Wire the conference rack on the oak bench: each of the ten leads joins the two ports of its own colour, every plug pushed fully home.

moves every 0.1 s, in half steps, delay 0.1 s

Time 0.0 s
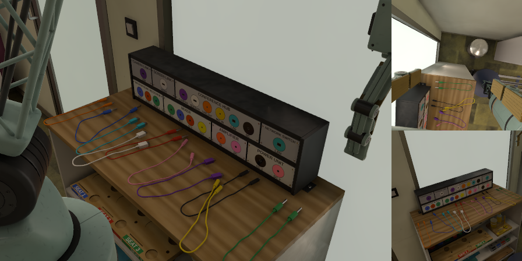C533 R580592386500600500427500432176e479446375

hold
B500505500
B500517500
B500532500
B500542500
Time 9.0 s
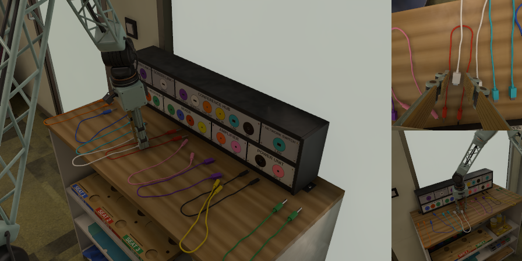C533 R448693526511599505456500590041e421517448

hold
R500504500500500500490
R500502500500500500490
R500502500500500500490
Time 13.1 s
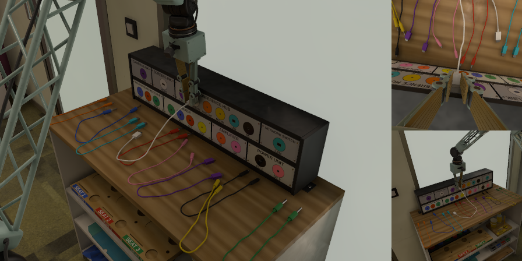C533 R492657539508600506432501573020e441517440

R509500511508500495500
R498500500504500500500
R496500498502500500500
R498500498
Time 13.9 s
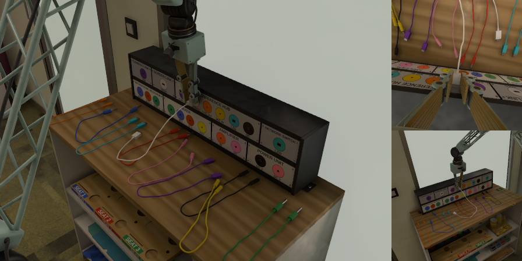C533 R492657539509599508432500573020e440516439

hold
hold
R500494498
R496478496
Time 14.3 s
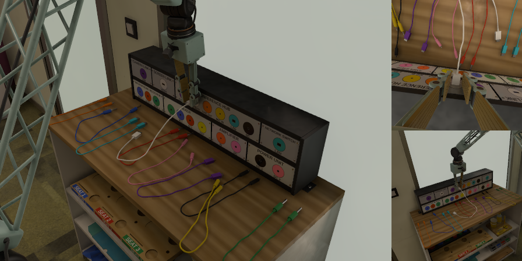C533 R492657539509599508432500573031e440516439

R485464491498504502496
R464462483498508502500
R444474479498510502500
R423494473498512502500
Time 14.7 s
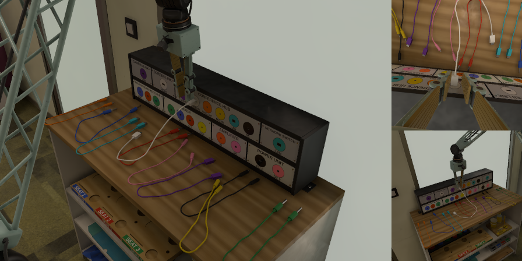C533 R486650536508599507435500576027e437512435

R425522475496512504500
R450554484496512504500
R482580496496512504500
R502594504496512504500
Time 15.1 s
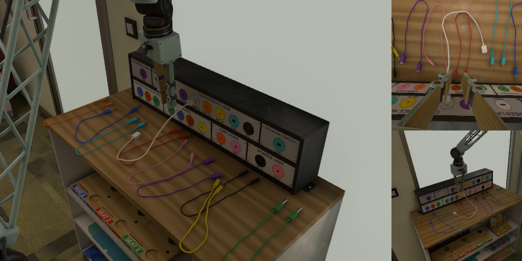C533 R473657532508600505442500581027e430509433

R511594507498510504500
R511588509498510504500
R509574507500508504500
R507556505500506502500
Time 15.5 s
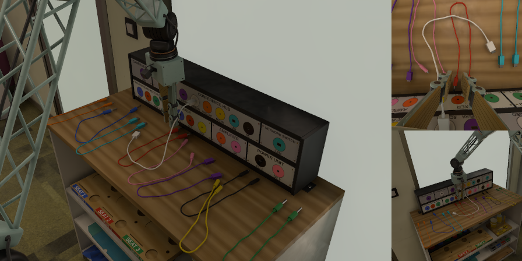C533 R475677533505600502449501586027e436518444

R504532502502504500500
R500514502
hold
R500500500500500500500
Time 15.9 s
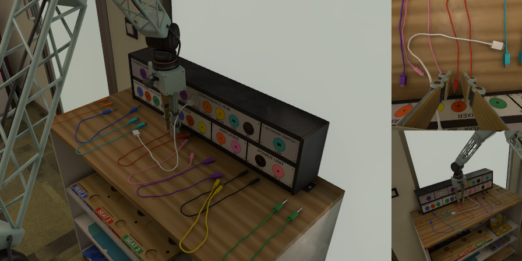C533 R476683534505600503451500587027e438522449

hold
hold
R515502509503502494494
R528510516505504489500
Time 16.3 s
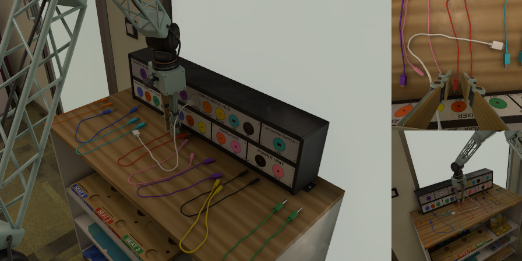C533 R476683534505600503451500587027e438522449

R524532516505502491500
R519552514503502494500
R513550509
R504532504
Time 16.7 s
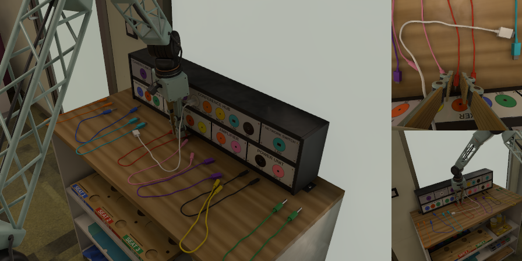C533 R481692538510599505453501588021e440526453

R500512500
R500504500
hold
R500502500500500500479
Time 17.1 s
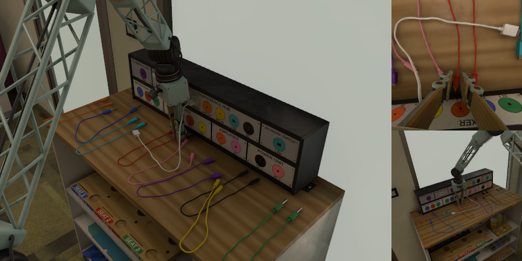C533 R482694538511599505453500588021e440528455

hold
hold
hold
hold
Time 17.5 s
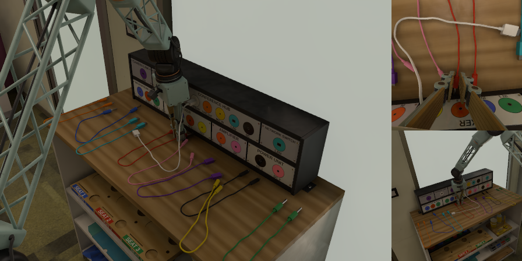C533 R482694538511599505453500588013e440528455

hold
R498480500498496498500
R494458499494494497500
R484430501489490491500
R474416504483484488500
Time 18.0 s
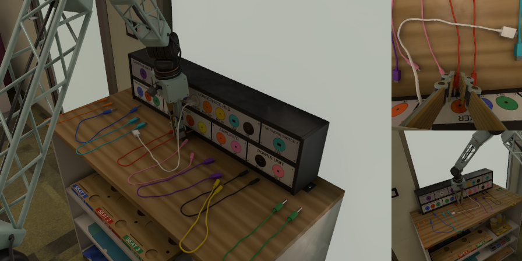C533 R481690538512599504451502587013e439526453

R469402509479482486500
R465404513479484486500
R467422513479484486500
R477448508478484484500
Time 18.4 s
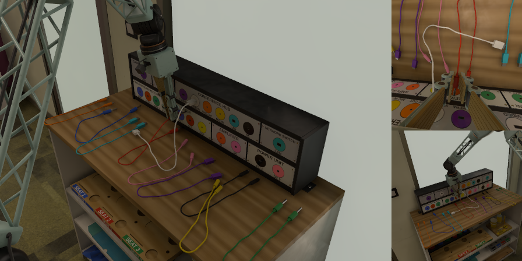C533 R475670539521598494442518579013e428521451

R494502497483486488500
R509552487485490489500
R520582480491494495500
R522586482
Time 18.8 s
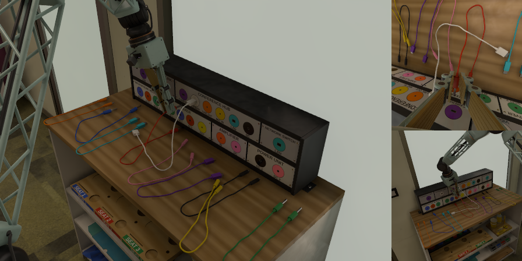C533 R473668539531594484436533570013e423525456

R525560492
R523532508
R515508509
hold
